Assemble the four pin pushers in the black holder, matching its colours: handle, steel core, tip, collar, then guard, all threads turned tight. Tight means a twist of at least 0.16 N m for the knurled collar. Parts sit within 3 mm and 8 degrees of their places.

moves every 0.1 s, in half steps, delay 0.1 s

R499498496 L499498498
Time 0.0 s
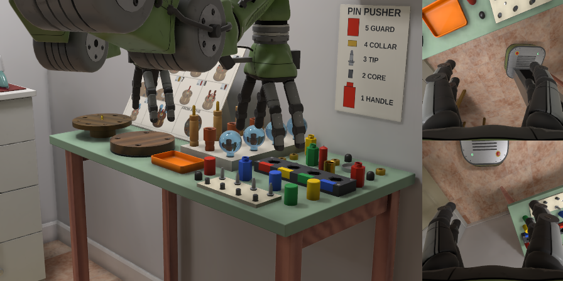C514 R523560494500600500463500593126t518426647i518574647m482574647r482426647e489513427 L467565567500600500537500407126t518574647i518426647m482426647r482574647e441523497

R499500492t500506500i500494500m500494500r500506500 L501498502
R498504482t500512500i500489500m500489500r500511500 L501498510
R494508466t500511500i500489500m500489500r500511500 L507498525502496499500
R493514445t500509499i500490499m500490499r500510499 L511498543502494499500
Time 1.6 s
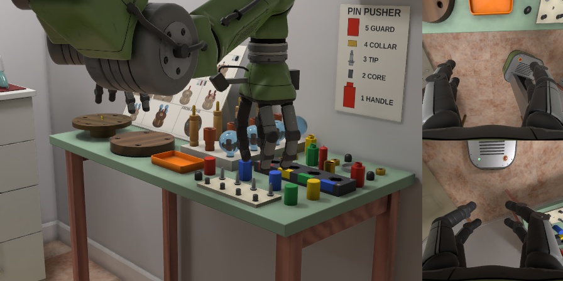C514 R520565474500600500463500593048t518466647i518530647m482530647r482470647e481516410 L445565584501600501565500424126t518574647i518426647m482426647r482574647e442522511

Rt500515495i500474491m500474491r500526491 L473500454498494501500
Rt500502500i500498500m500498500r500502500 L486500471
Rt500512498i500488497m500488497r500512497 L492500484
Rt500496502i500513504m500513504r500487504
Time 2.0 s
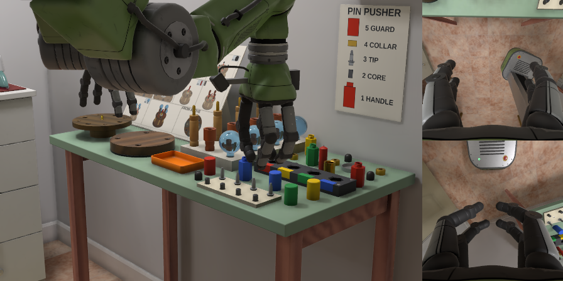C514 R521565475500600500463500593024t518476645i518516644m482516644r482484644e481516410 L440565576500600501567500426126t518574647i518426647m482426647r482574647e441523502

hold
hold
Rt500498501 L499498498
hold
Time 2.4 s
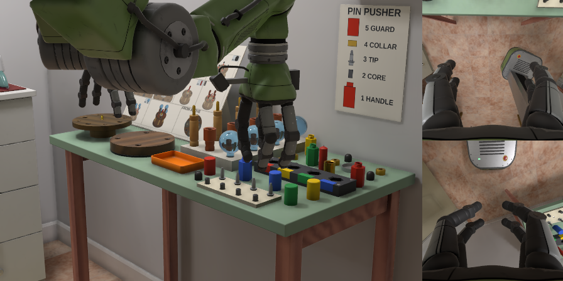C514 R521565475500600500463500593036t518474646i518525646m482525646r482475646e481516410 L440565576500600500567500426126t518574647i518426647m482426647r482574647e441523501

hold
R499500496 L499498496
hold
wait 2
B501502501
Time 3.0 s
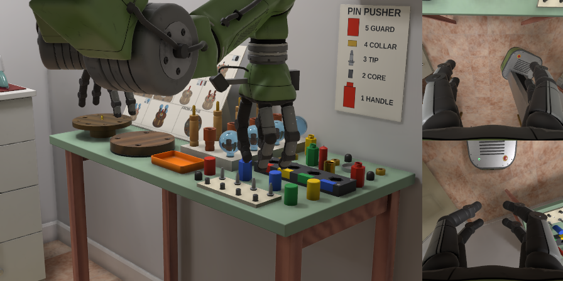C514 R520565474500600500463500593037t518473647i518526647m482526647r482474647e481516410 L440565575500600500567500426126t518574647i518426647m482426647r482574647e441522501

B505508502
B510517504
R501500504 L499502504 B515526506
B519533508
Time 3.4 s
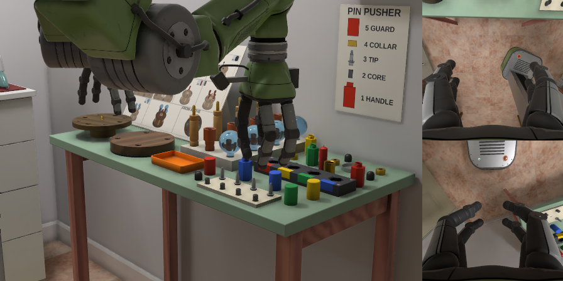C514 R521565479500600501462499592037t518473647i518526647m482526647r482474647e482516414 L440564579500600501568500426126t518574647i518426647m482426647r482574647e441522505

B523540510
B526546511
B529551512
B531554513
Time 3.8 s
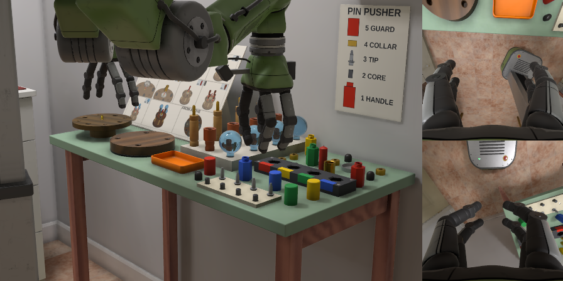C514 R523565504500600500459500591037t518473647i518526647m482526647r482474647e485516435 L438565602500600500570500428126t518574647i518426647m482426647r482574647e442522525

B532557514
B533559514
B534559515
B533558514
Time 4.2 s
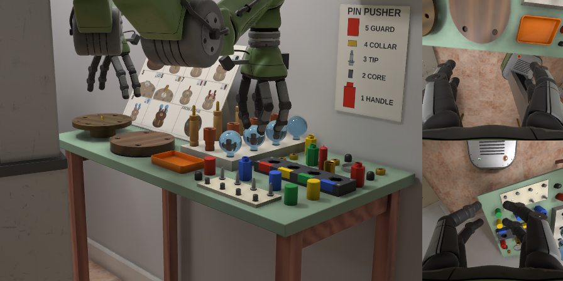C514 R524565536500600500455500589037t518473647i518526647m482526647r482474647e489516465 L435565630500600500573500431126t518574647i518426647m482426647r482574647e442522553

B532556514
B530553513
B527548512
B524543510
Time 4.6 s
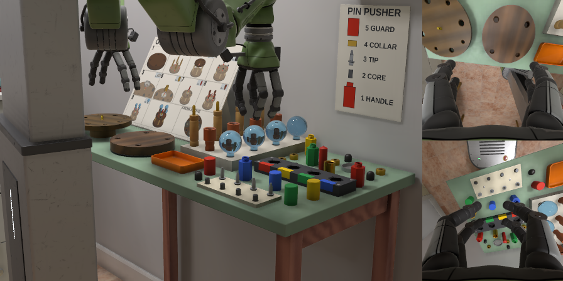C514 R523565568500600499451500587037t518473647i518526647m482526647r482474647e492516495 L431565658500600500576500435126t518574647i518426647m482426647r482574647e441522581

B521535509
B517528507
B512521505
B507513503
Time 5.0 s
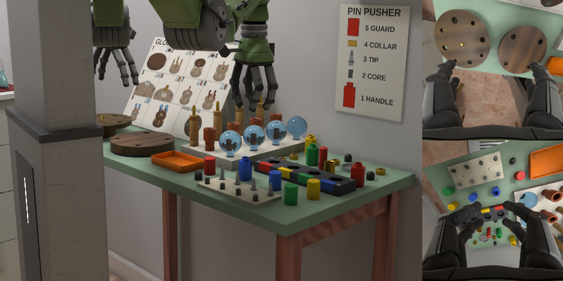C514 R522565587500600499449500586037t518473647i518526647m482526647r482474647e493516515 L428565675500600500577500437126t518574647i518426647m482426647r482574647e440522599

hold
hold
hold
hold
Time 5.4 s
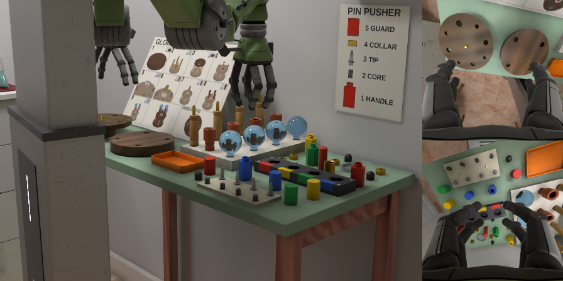C514 R522565589500600500449500586037t518473647i518526647m482526647r482474647e493516519 L427565676500600500578500437126t518574647i518426647m482426647r482574647e439522603

hold
hold
hold
hold
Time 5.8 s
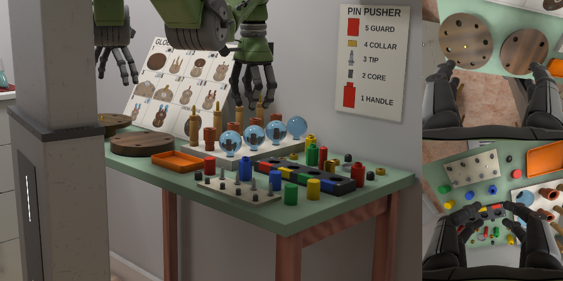C514 R522565589500600500449500586037t518473647i518526647m482526647r482474647e493516519 L427565677500600500577500437126t518574647i518426647m482426647r482574647e439522603

hold
hold
hold
R499510498e500510500 L499510498e500510500
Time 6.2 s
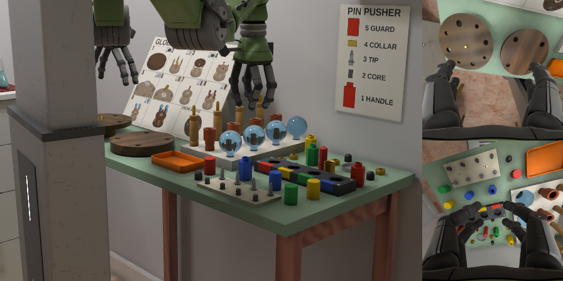C514 R522565589500600500449500586037t518473647i518526647m482526647r482474647e493516519 L427565677500600500577500437126t518574647i518426647m482426647r482574647e439522603

R500526500e500528500 L500526500e500528500
R500542500e500542500 L499540498e500542500
R499550498e500548500 L499550498e499548498
R499552498e499548498 L499552498e499548498
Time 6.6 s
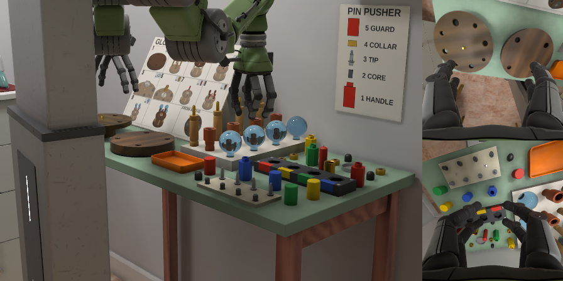C514 R522572589500600500449500586037t518473647i518526647m482526647r482474647e493522519 L427572677500600500577500437126t518574647i518426647m482426647r482574647e439528603

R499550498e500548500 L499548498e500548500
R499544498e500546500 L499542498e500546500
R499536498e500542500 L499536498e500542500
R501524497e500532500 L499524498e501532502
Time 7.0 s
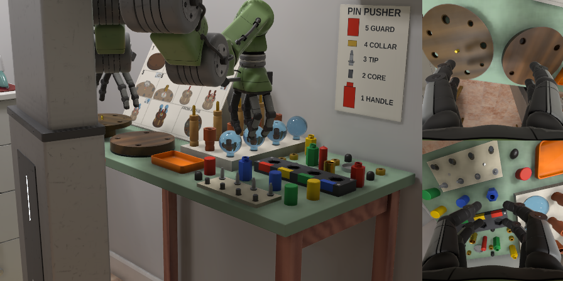C514 R522583589500600500449500586037t518473647i518526647m482526647r482474647e493532519 L427583677500600500577500437126t518574647i518426647m482426647r482574647e439538603

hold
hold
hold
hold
